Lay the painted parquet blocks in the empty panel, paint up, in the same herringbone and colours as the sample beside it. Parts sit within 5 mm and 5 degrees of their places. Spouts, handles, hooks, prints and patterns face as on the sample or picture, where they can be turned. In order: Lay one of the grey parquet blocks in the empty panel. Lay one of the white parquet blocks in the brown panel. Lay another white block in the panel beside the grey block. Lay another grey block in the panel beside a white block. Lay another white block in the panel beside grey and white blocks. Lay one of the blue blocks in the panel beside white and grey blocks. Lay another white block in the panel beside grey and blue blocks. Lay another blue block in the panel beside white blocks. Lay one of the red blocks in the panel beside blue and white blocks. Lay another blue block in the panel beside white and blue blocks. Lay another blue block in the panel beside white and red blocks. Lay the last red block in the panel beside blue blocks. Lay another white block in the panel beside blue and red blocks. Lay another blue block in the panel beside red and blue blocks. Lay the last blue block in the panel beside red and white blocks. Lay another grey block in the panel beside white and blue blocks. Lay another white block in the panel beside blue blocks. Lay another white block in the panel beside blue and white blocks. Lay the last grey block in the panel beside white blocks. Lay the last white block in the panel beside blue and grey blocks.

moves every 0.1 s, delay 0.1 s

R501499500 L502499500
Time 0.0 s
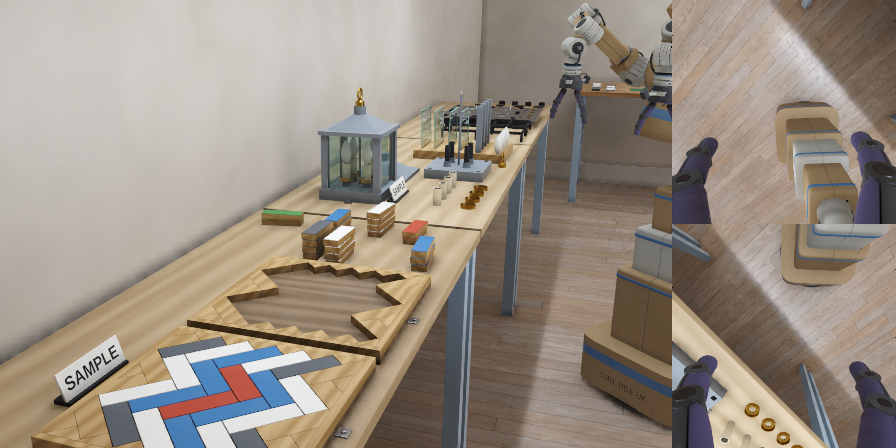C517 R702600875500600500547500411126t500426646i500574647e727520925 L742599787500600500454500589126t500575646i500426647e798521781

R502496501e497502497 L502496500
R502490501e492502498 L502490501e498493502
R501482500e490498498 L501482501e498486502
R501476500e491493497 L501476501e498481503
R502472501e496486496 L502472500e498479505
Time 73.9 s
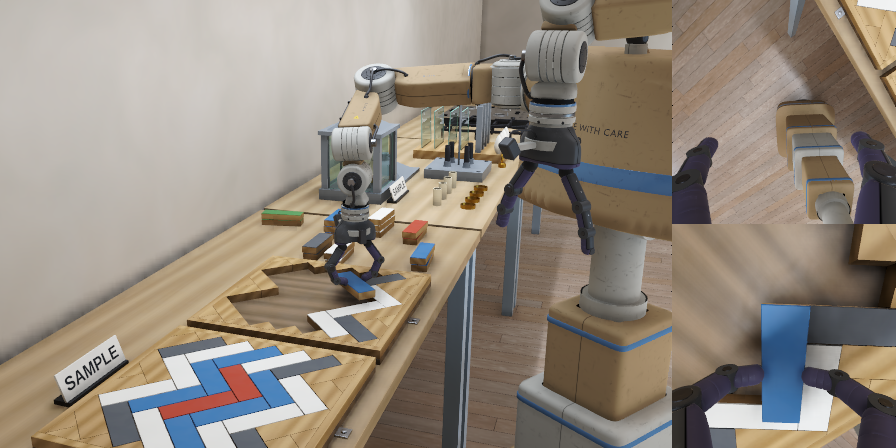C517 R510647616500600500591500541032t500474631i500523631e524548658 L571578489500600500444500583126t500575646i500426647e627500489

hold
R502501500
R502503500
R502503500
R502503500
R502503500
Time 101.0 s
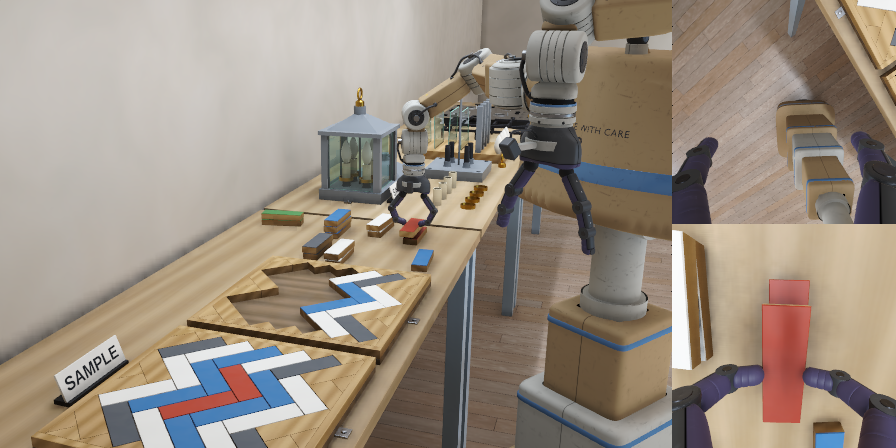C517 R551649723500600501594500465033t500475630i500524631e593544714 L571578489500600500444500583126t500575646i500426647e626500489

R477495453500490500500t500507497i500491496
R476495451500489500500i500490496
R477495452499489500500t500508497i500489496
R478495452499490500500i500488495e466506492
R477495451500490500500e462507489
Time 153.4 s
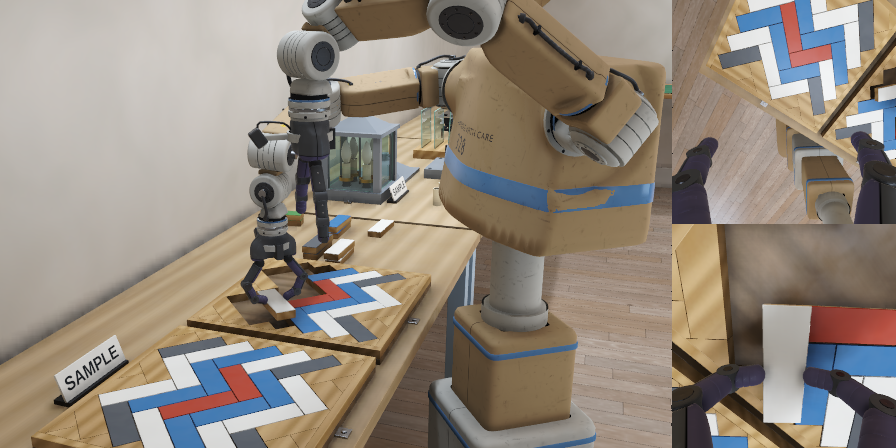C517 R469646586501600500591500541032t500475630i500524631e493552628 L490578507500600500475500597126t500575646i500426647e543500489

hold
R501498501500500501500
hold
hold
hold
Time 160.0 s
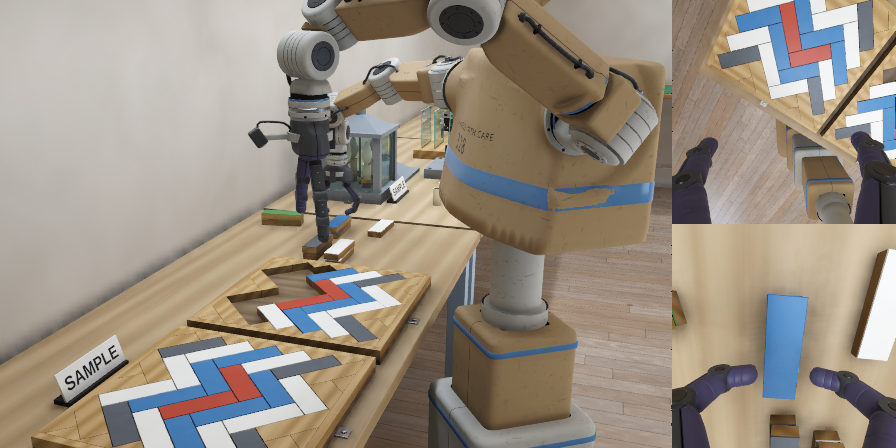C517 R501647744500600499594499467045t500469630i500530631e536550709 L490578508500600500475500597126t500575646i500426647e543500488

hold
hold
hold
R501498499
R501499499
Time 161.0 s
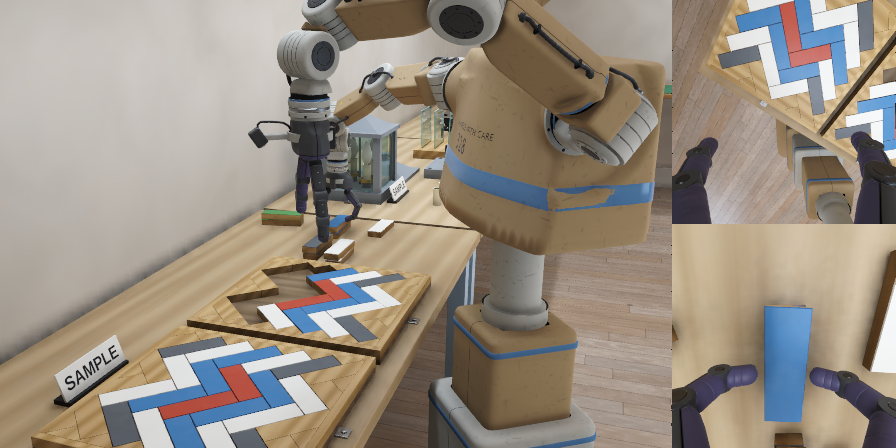C517 R501652745500600500593500463045t500469630i500530631e534553708 L490578508500600500475500597126t500575646i500426647e543500488

hold
hold
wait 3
R501497498
hold
hold
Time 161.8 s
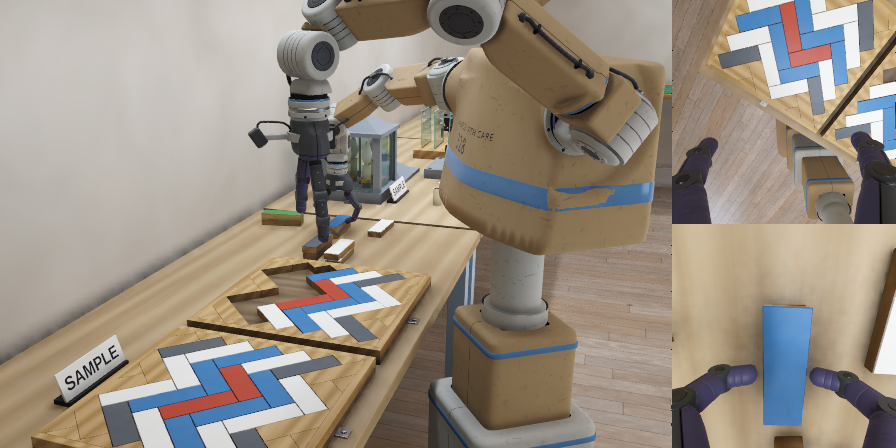C517 R501653745500600500593500463045t500469630i500530631e533553707 L490578508500600500475500597126t500575646i500426647e543500488

R502498498
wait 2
Rt500503500i500495500
hold
Rt500506500i500495500
Rt500506500i500495500
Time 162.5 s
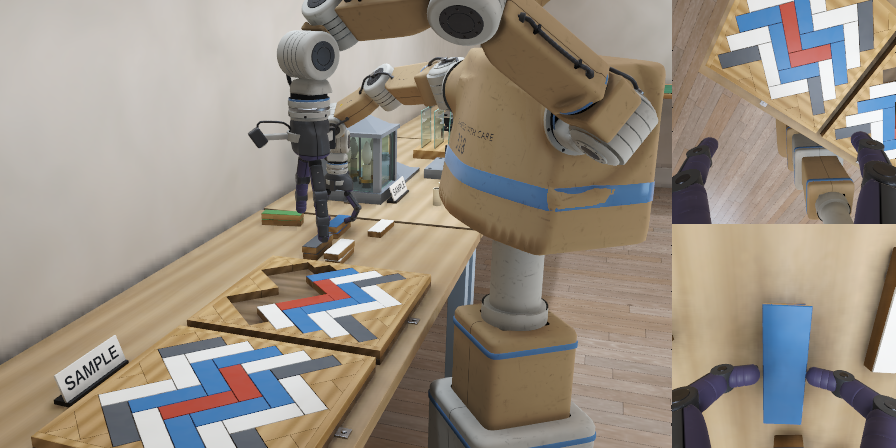C517 R501653745500600500593500463039t500471630i500527631e534553708 L490578508500600500475500597126t500575646i500426647e543500488

Ri500495500
Rt500499499i500499499
Rt500501498i500494497
hold
R501496498t500503499
R501491496t500504499i500495499
R500486489500499500500t500505498i500494498
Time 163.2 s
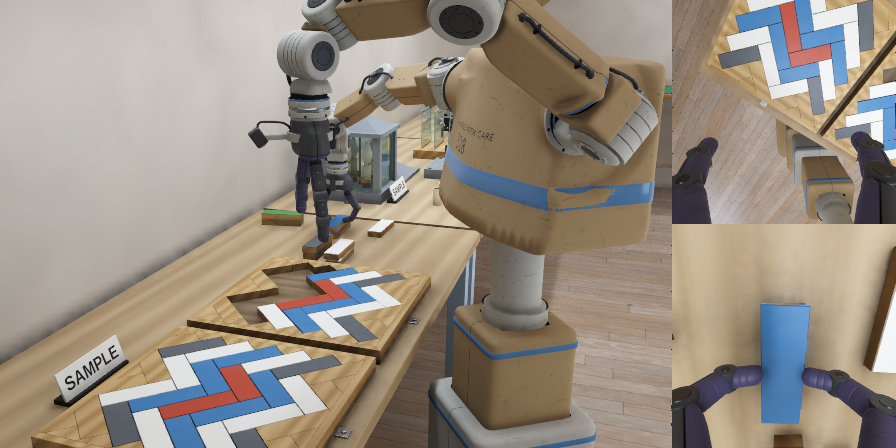C517 R501652745500600500593500463033t500474630i500523630e534553708 L490578508500600500475500597126t500575646i500426647e543500488

R499481479500496500500t500505498i500493498
R498480466500493500500t500506498i500491497
R497484456500492500500i500490496
R495489449500491500500t500507498i500489496
R494494445499489500500
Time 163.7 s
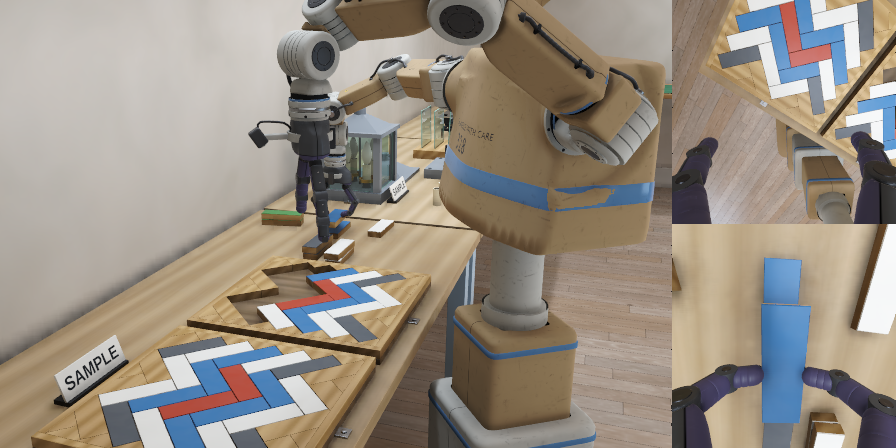C517 R500645734500600500595500470032t500474630i500523631e543547712 L490578508500600500475500597126t500575646i500426647e543500488

R494498446499489500500t500509497i500487495
R494499446499490500500
R494499446499490499500t500510495i500485493
R494498446499490499500
R494498446499490500500
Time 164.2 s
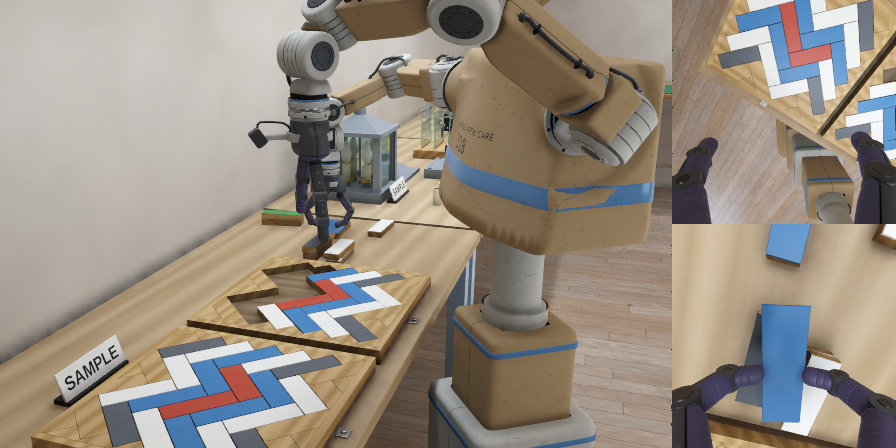C517 R495644701500600501600500491032t500475631i500523631e540547711 L490578508500600500475500597126t500575646i500426647e543500489

R495498447499490500500
R494498446499490500500e467504483
R494499445500489500500e466503480
R494498446500489500500e465505476
R495498447499490500500e465506472
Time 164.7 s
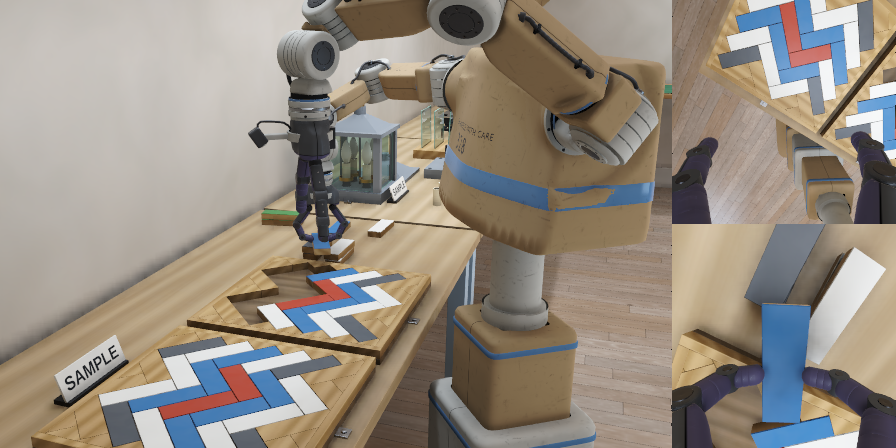C517 R490644672500600500599500511032t500475631i500523631e525549703 L490578508500600500475500597126t500575646i500426647e543500489

R495499446499490500500e464505467
R494499446500490500500
R494498448500490500500
R495498449499490500500
R496500456499492500500e476496462
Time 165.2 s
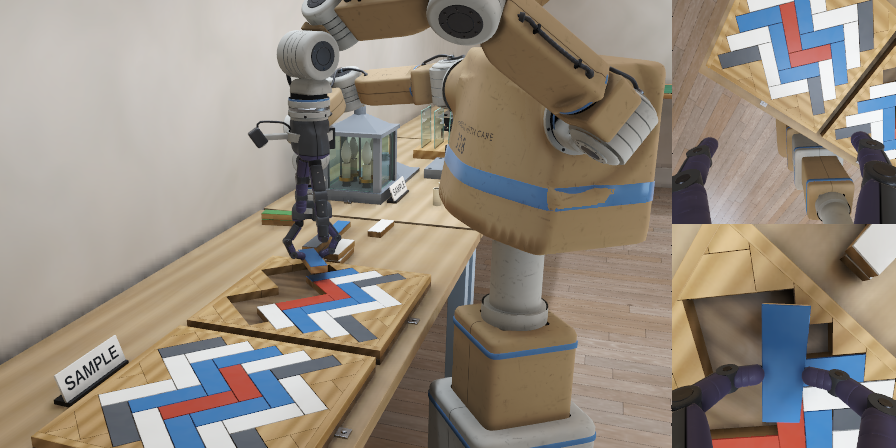C517 R486644642500600500595500530032t500475631i500523631e506552685 L490578507500600500475500597126t500575646i500426647e543500489

R497503464500493500500
R498505475500495500500
R500506488
R500505496499499501500
R501502499
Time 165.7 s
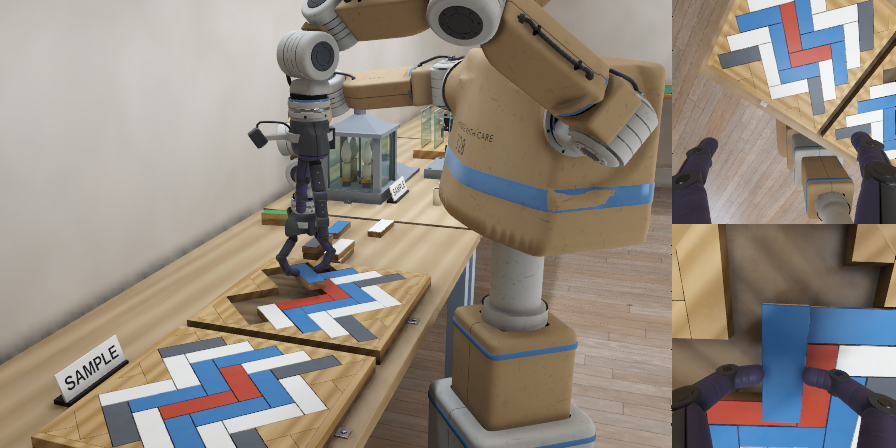C517 R483647626501600500591499541032t500475631i500523631e497552671 L490578507500600500475500597126t500575646i500426647e543500489

hold
hold
hold
R502500499501500500500
R502502500
R502503500
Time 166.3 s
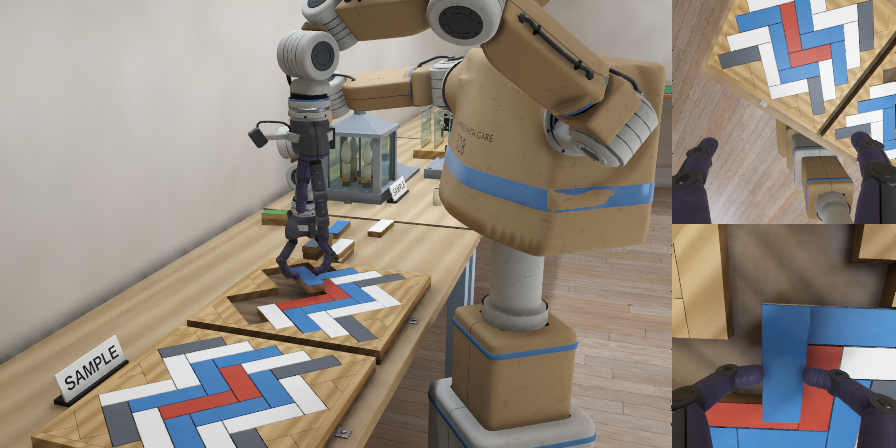C517 R483648625500600500591500541032t500475631i500523631e497553670 L490578508500600500475500597126t500575646i500426647e543500489

R501503500
R501503500
R502503499
R503503499
R502503499
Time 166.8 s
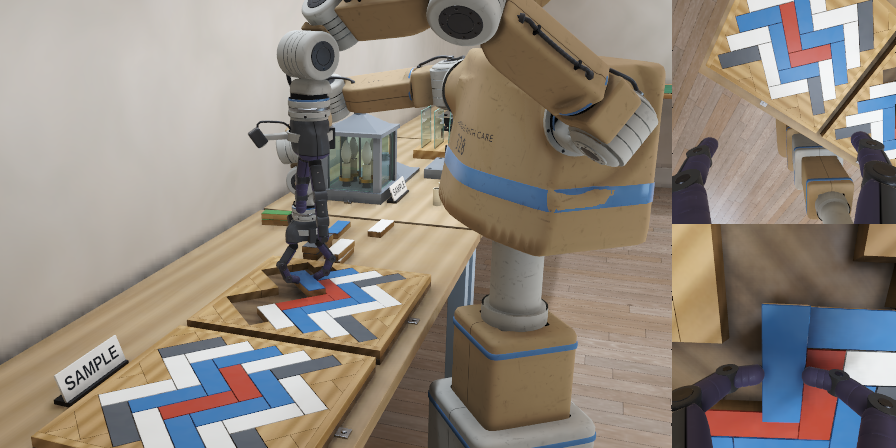C517 R483650626500600500591500541032t500475631i500523631e497555670 L490578508500600500475500597126t500575646i500426647e543500489

R502503499
R502503499
hold
hold
hold
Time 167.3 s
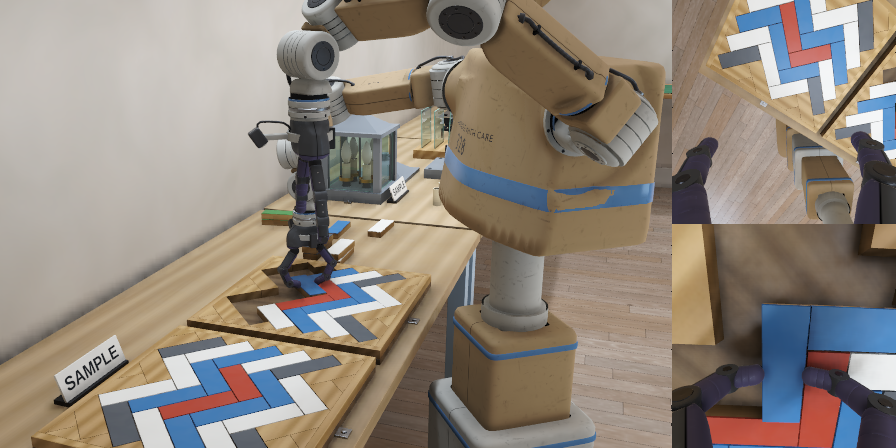C517 R484653625500600500591500541032t500475631i500523631e497556669 L490578508500600500475500597126t500575646i500426647e543500489

Rt500505498i500492497
Rt500499500i500499500
Rt500498500i500502500
Rt500495500i500505500
Rt500494500i500508500
Rt500496500
Ri500503499
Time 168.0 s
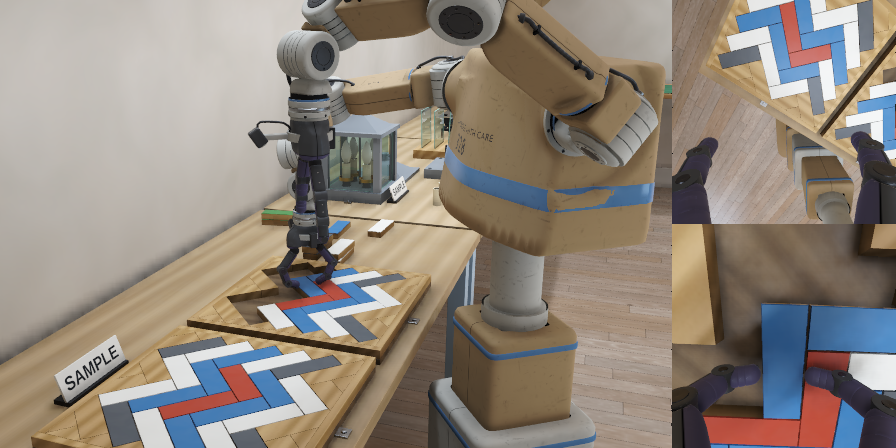C517 R484653625500600500591500541040t500470631i500527631e497556669 L490578507500600500475500597126t500575646i500426647e543500489

hold
R502496500t500500499
R502491501
R502487509500502500500
R504486520500504500500
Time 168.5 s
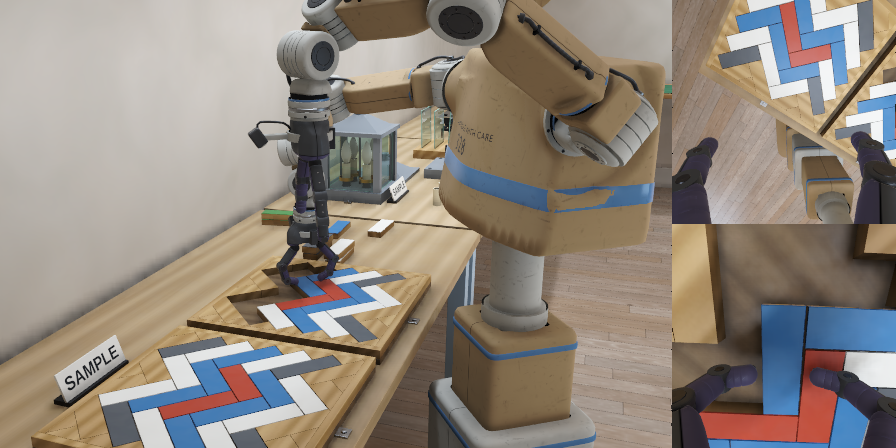C517 R484651626500600500591500541045t500469630i500530630e498555670 L490578507500600500475500597126t500575646i500426647e543500489

R506487533500506500500
R507492545500509500500
R508495551500510500500
R508496552500510500500
R508496552501510500500
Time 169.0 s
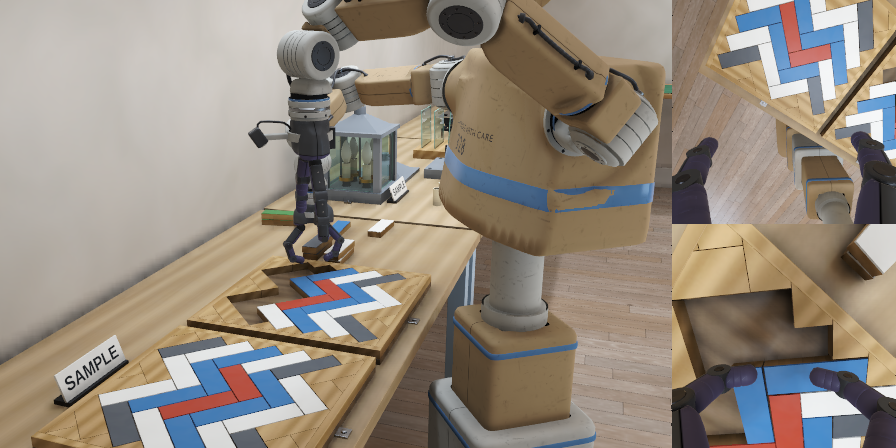C517 R487646649500600500596501527045t500469630i500530630e508551688 L490578508500600500475500597126t500575646i500426647e543500489

R508497552501510500500
R508498553500511500500
R508499553500511500500
R508499552501510500500
R508498552501510500500
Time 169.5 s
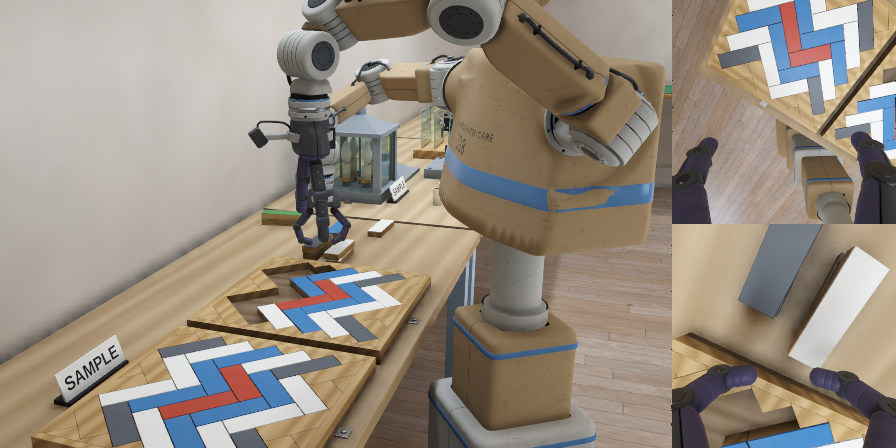C517 R492646678500600500600500507045t500469630i500530630e528549705 L490578508500600500475500597126t500575646i500426647e543500489

R508498553500510500500
R508498551500510500500
R508498552501511500500
R508498553501511500500
R508498553501510500500
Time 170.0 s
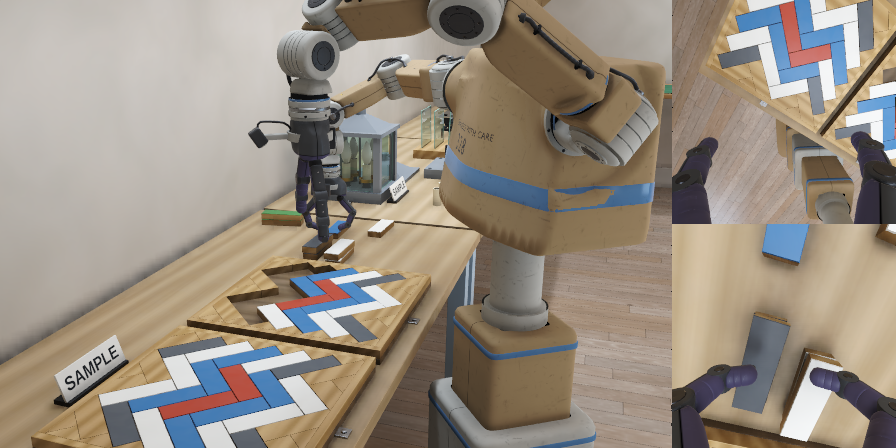C517 R496646708500600499599500487045t500469630i500530630e541547711 L490578508500600500475500597126t500575646i500426647e543500489

R508499553501510500500
R508500551501510501500
R508502548501510501500
R506506542501508500500
R505509533501506500500
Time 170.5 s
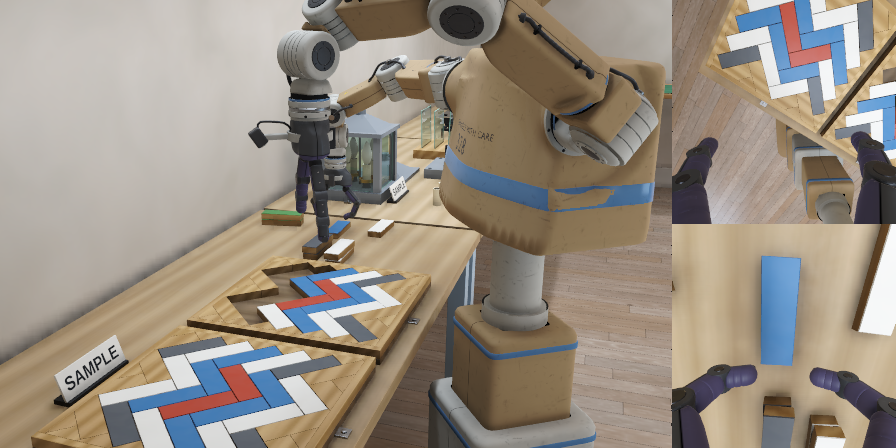C517 R500647736500600499595500468045t500469630i500530630e541548711 L490578508500600500475500597126t500575646i500426647e543500489

R504510522501505500500
R503509511e486507493
R502506503e492503496
hold
hold
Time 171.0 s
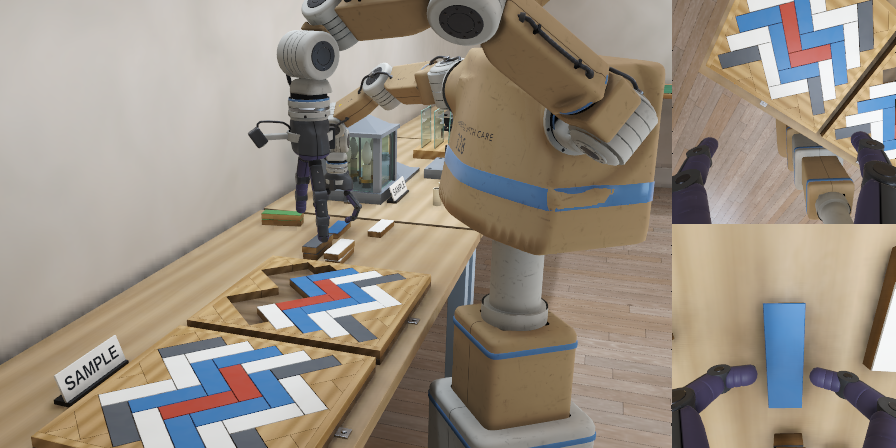C517 R501653745500600499593499463045t500469630i500530630e533552707 L490578507500600500475500597126t500575646i500426647e543500488

hold
R501504499501498501500
R502509499501496501500
R502509499500496500500
R502506499
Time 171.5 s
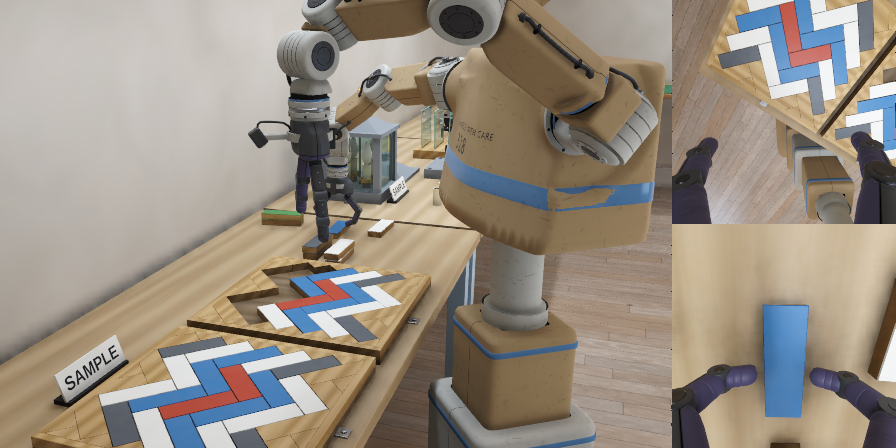C517 R501656745500600500594500467045t500469630i500530630e533553707 L490578508500600500475500597126t500575646i500426647e543500488

hold
R502499498
hold
R501498499
hold
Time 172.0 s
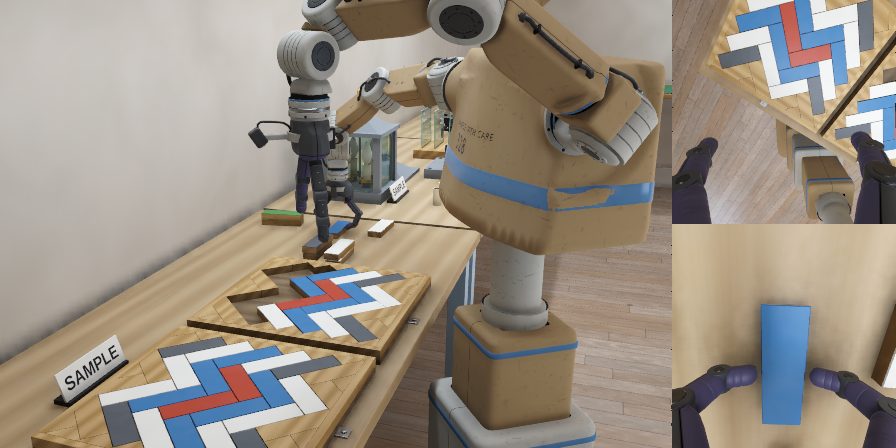C517 R501657745500600500595500468045t500469630i500530630e532555707 L490578508500600500475500597126t500575646i500426647e543500488

hold
Rt500507500i500495500
hold
Rt500506500i500495500
Rt500503500i500495500
Rt500499500i500498500
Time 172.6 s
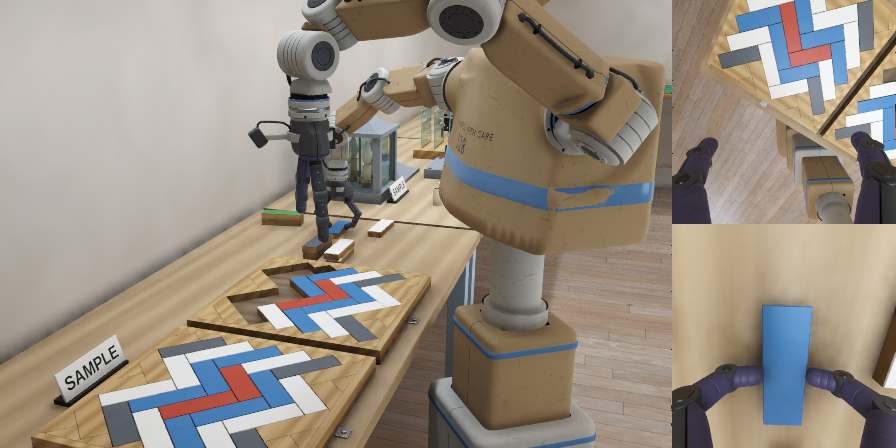C517 R501657745500600500595500468034t500475630i500526631e532555706 L490578508500600500475500597126t500575646i500426647e543500488

Rt500501499i500495498
R502497499
R501493498t500503499i500494498
R500488495t500503499
R499480487500502500500t500504499i500495499
R497474478500504500500t500505498i500494498
R495473466500506500500t500506498i500493498
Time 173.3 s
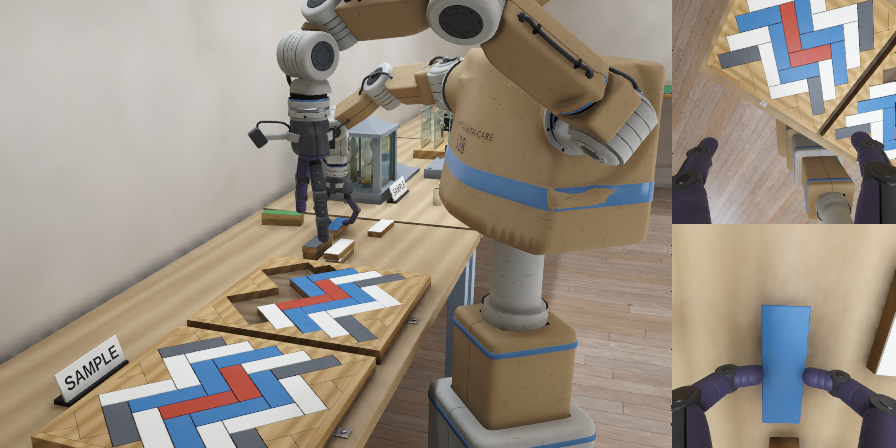C517 R501653743500600500594500466033t500474630i500524630e535551708 L490578508500600500475500597126t500575646i500426647e543500488

R493477457500507500500i500491497
R491485452500508500500t500507497i500490496
R490493448499509500500t500507497i500489495
R490497447499509499500t500508497i500488495
R490498447499509499500
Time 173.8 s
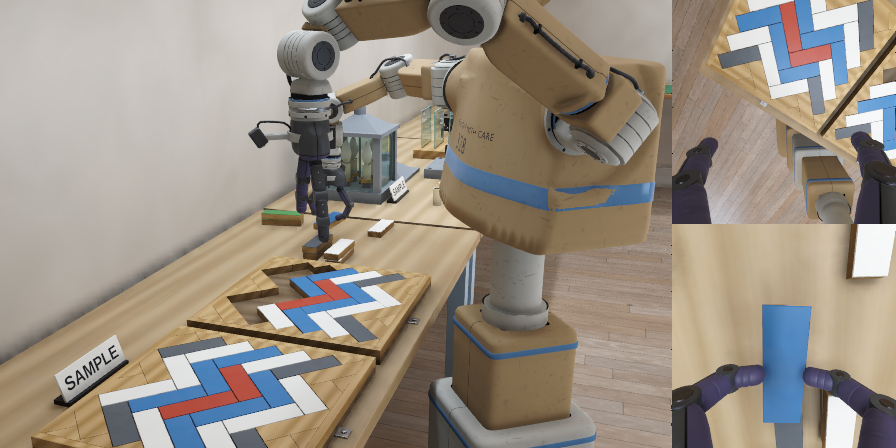C517 R495644720499600501589501454032t500475630i500524631e542547712 L490578507500600500475500597126t500575646i500426647e543500489

R490498446499509500500t500509496i500486494
R490499447499509500500
R491498448499509500500
R490498447499509500500
R490498448499509500500
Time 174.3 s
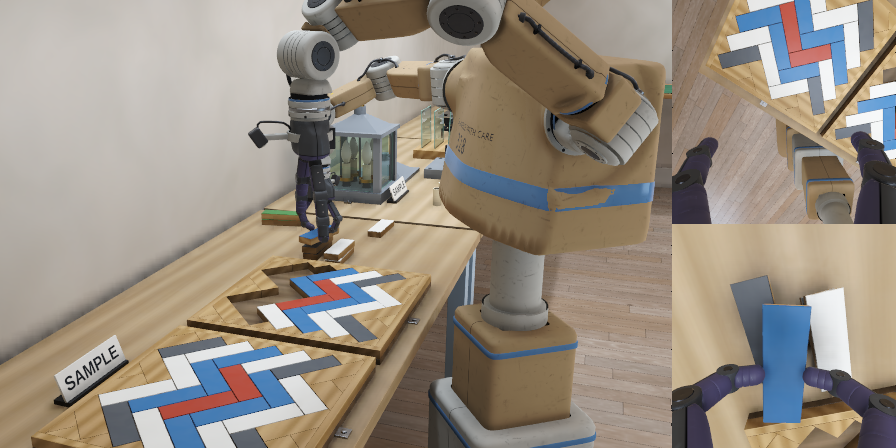C517 R489644691500600501579501439032t500475630i500524631e532547707 L490578508500600500475500597126t500575646i500426647e543500489

R490498448500509500500e465501477
R490499447500509500500
R490498447499509500500
R491498449499509500500
R490498448500509500500
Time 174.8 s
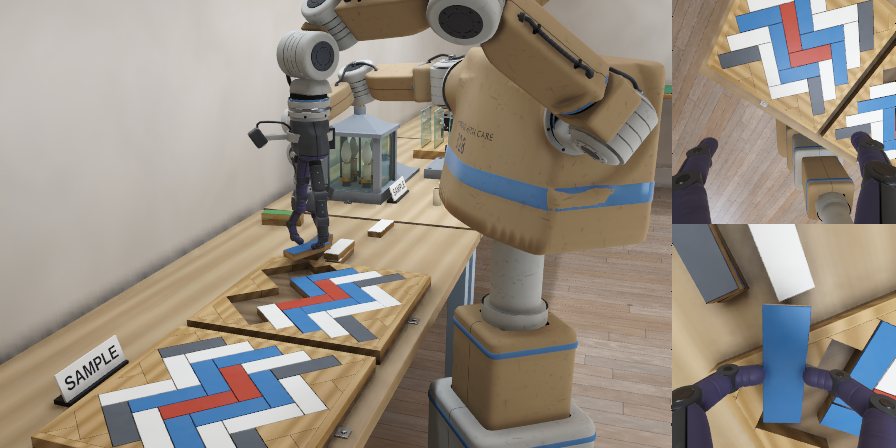C517 R482644662500600501568500427032t500475630i500524631e515549695 L490578507500600500475500597126t500575646i500426647e543500488

R490498448500509500500
R490499448499509500500
R490499447499509500500e475503455
R491498448500509500500e478500453
R491498450500509501500e480497450
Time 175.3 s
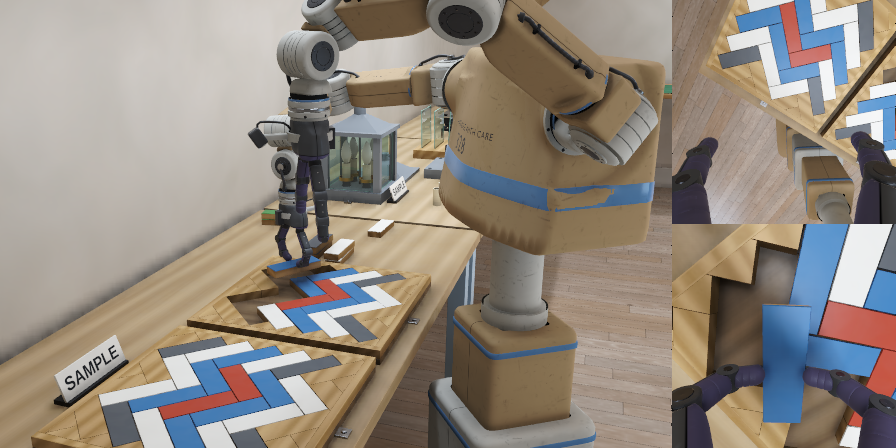C517 R475644633501600500554500416032t500475630i500524631e499552674 L490578507500600500475500597126t500575646i500426647e543500489

R491499454500508501500e487498455
R492500462499506501500e491502461
R495504470499505500500
R498506483
R500506492500501501500
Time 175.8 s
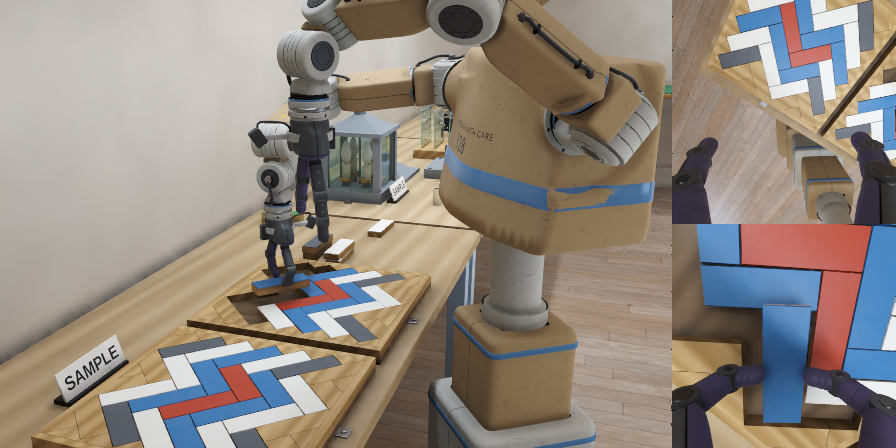C517 R469645610500600500542500409032t500475630i500524631e492552652 L490578507500600500475500597126t500575646i500426647e543500489

R501503498
R501500500
hold
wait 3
R501499501
hold
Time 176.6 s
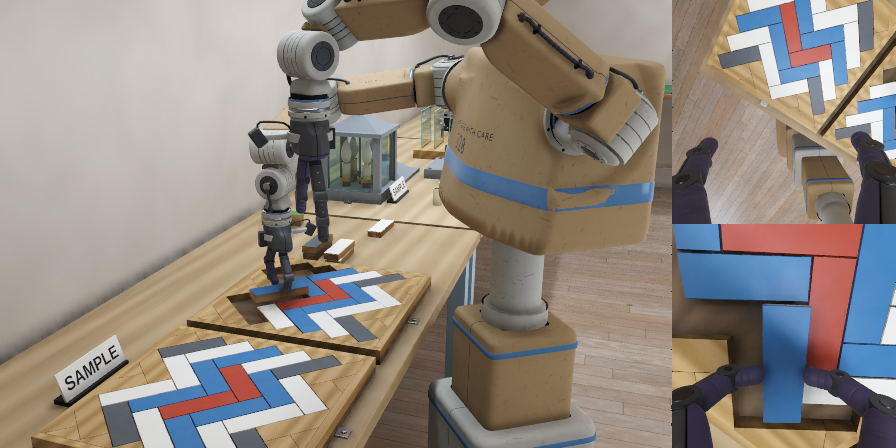C517 R469647608500600500541500409032t500475630i500524631e492553650 L490578507500600500475500597126t500575646i500426647e543500488

hold
hold
R502499500
R502501500
R502503500
R501503500
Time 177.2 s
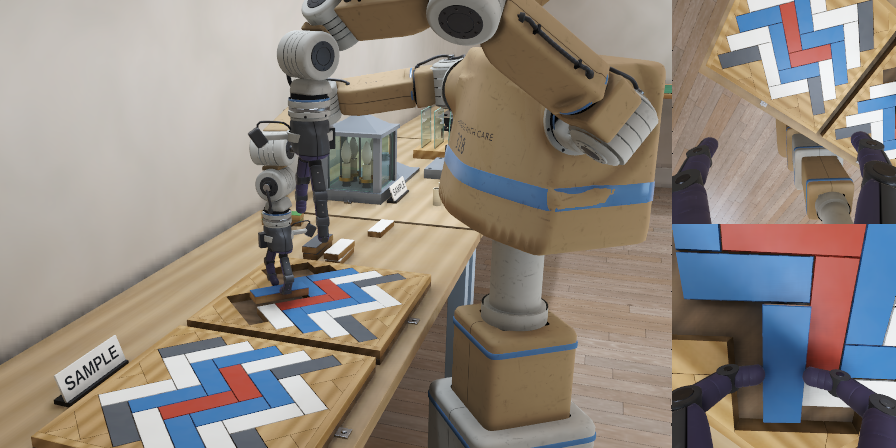C517 R469648608500600500541500409032t500475630i500524631e492554650 L490578507500600500475500597126t500575646i500426647e543500489

R501503500
R502503500500500499500
R503503500
R503503500
R502503499
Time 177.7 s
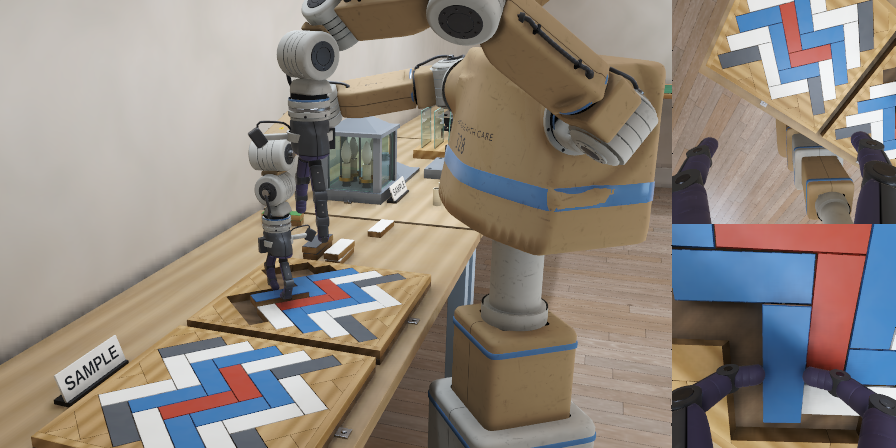C517 R469651609501600500541500409032t500475630i500524631e492555649 L490578507500600500475500597126t500575646i500426647e543500489

R502503499
R503502499
R502500500
hold
hold
hold
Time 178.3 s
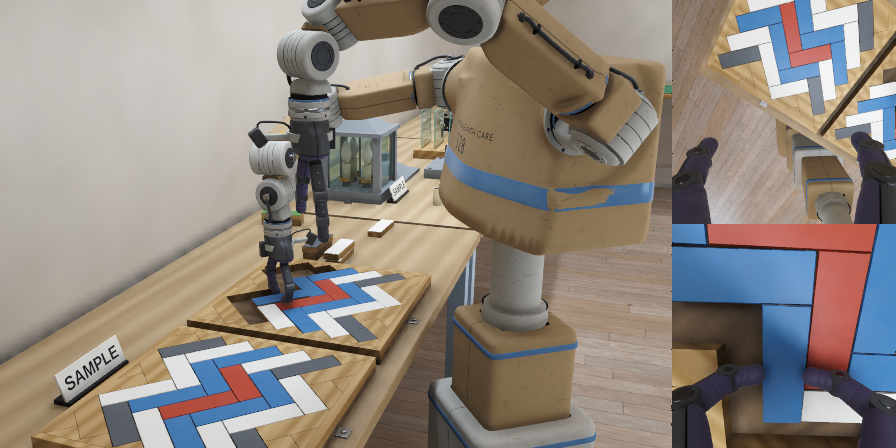C517 R470653608501600500541500409032t500475630i500524631e493557649 L490578507500600500475500597126t500575646i500426647e543500489

Rt500505498i500492498
Rt500501500i500499500
Rt500498500i500502500
Rt500495500i500505500
Rt500493500i500507500
Rt500495500
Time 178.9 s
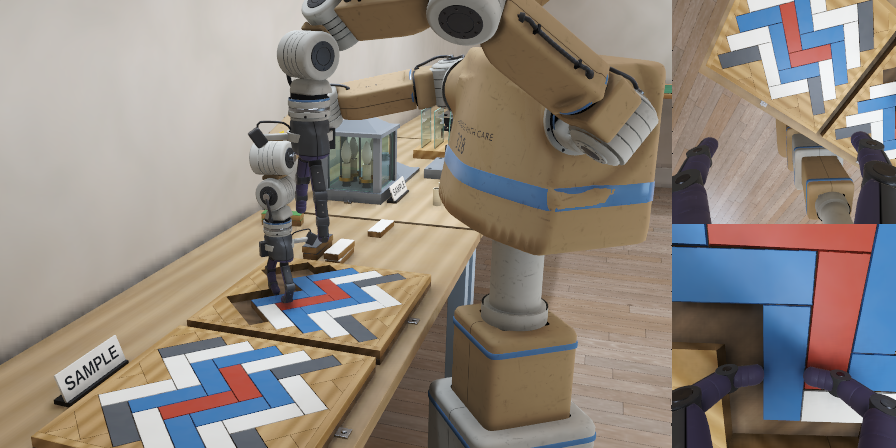C517 R470653608501600500541500409035t500473631i500526631e493557649 L490578507500600500475500597126t500575646i500426647e543500489

hold
Ri500502499
R502496500i500502499
R502491501i500501500
R503487508500498501500i500499500
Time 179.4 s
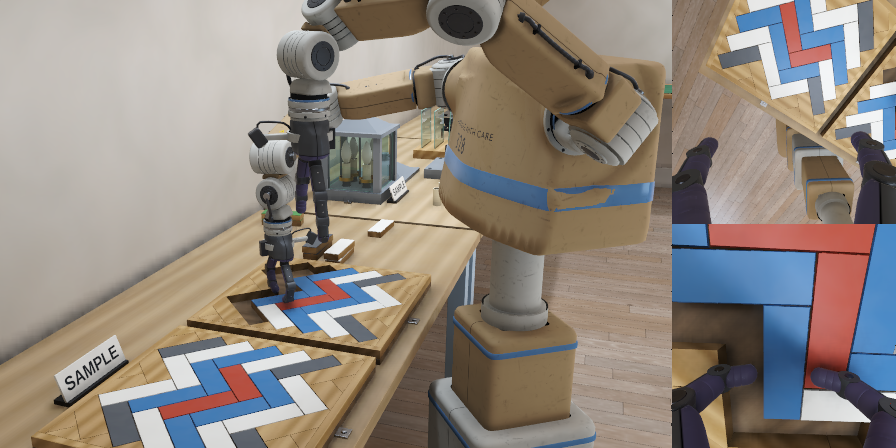C517 R470652608501600500541500409046t500468631i500531630e492556649 L490578507500600500475500597126t500575646i500426647e543500489

R505486520500495500500i500499500
R507488533500492500500
R509492544500489500500
R510496551500488500500
R511497552500487500500
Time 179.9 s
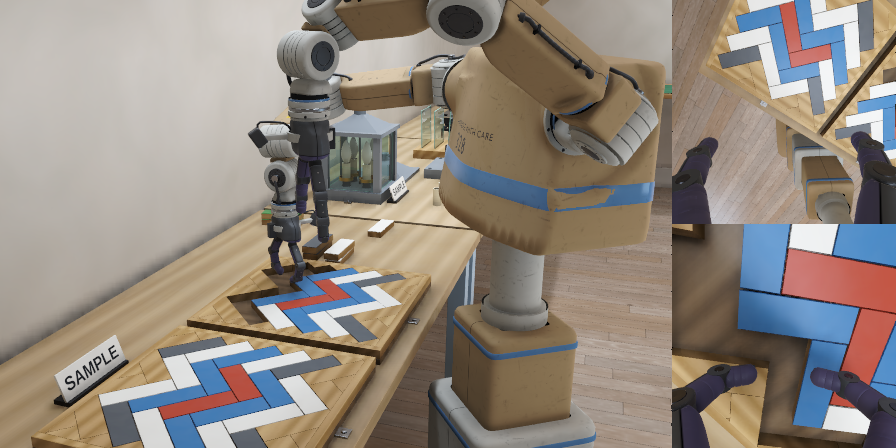C517 R473647625500600500554500416046t500468631i500531630e495552664 L490578507500600500475500597126t500575646i500426647e543500488

R511497551500487500500
R510497551501487499500
R510497552501487499500e521491533
R510496551500487500500
R511496550500487500500
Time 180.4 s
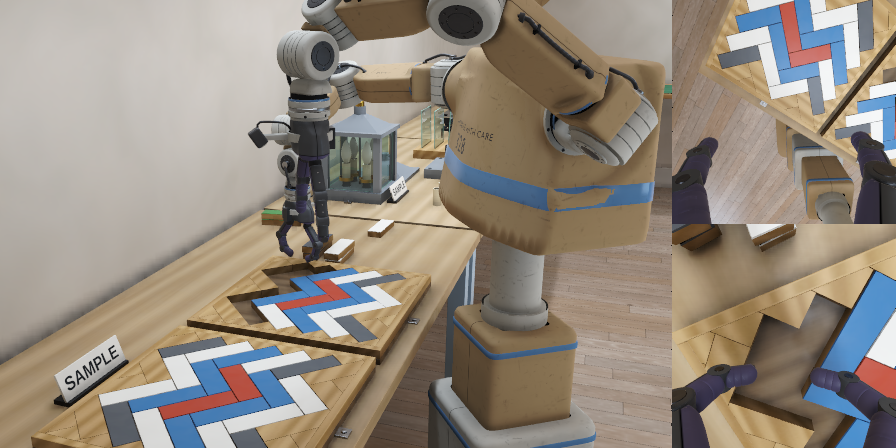C517 R478646654500600500573500432046t500468631i500531630e507548687 L490578508500600500475500597126t500575646i500426647e543500489

R511497551501487500500
R510497551501487500500
R510497551501487500500
R510497550500488500500
R510497547500488501500
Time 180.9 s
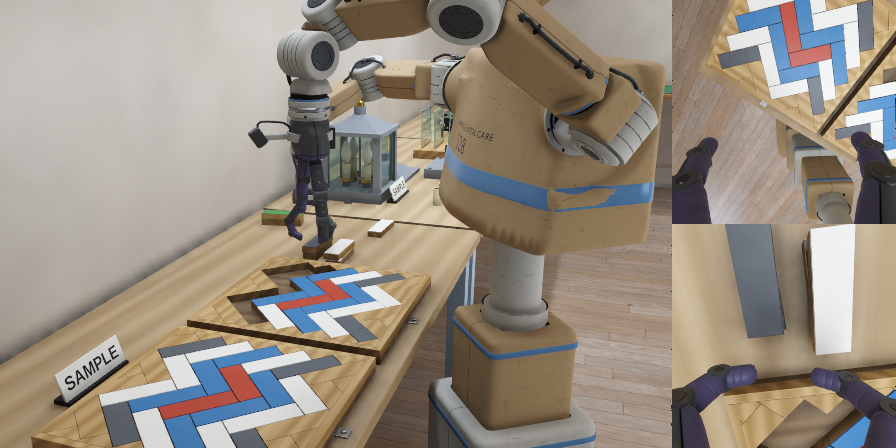C517 R484645683501600500588499452046t500468631i500531630e523547702 L490578508500600500475500597126t500575646i500426647e543500489

R509498542501489501500
R507501534501491500500
R505504522501494500500
R503506512501497500500
R502505505
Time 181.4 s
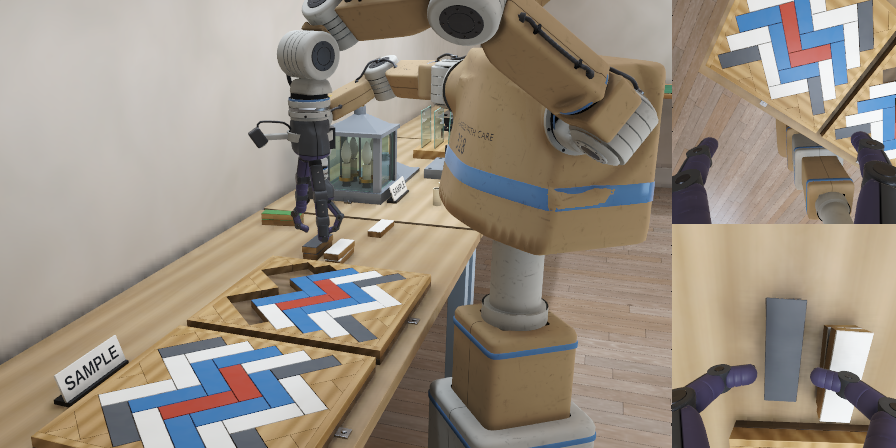C517 R488647701500600500594500466046t500468631i500531630e533547708 L490578508500600500475500597126t500575646i500426647e543500488

hold
hold
hold
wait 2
R501498498
hold
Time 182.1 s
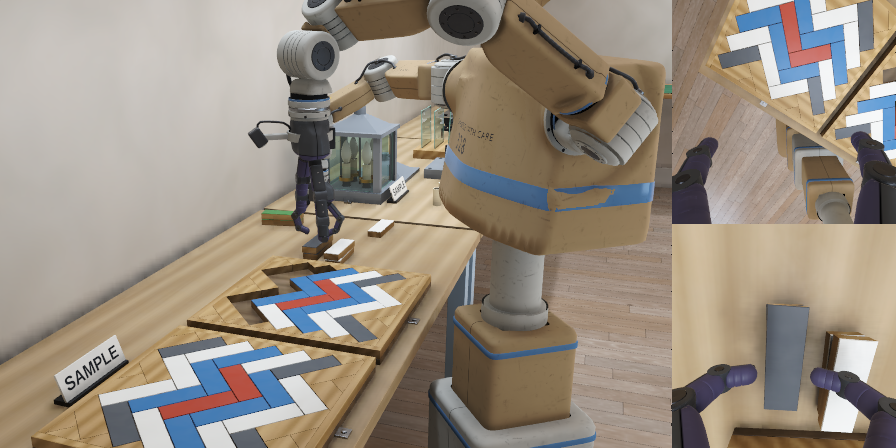C517 R488648702500600500594500467046t500468631i500531630e533547708 L490578508500600500475500597126t500575646i500426647e543500488

hold
hold
R501504499500501500500
R502509499500502500500
R502509499500502501500
R501507499
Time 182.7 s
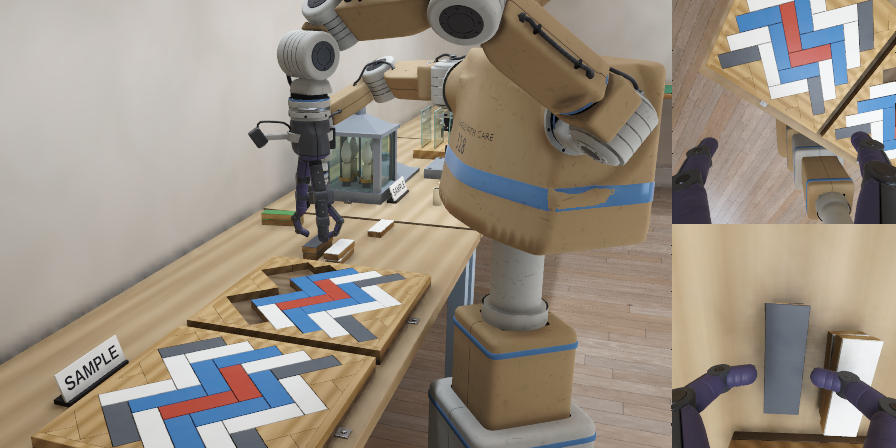C517 R488650702501600500594500465046t500468631i500531630e532548707 L490578508500600500475500597126t500575646i500426647e543500489

R502503499500501500500
hold
R501498500
hold
Rt500503499i500495500
hold
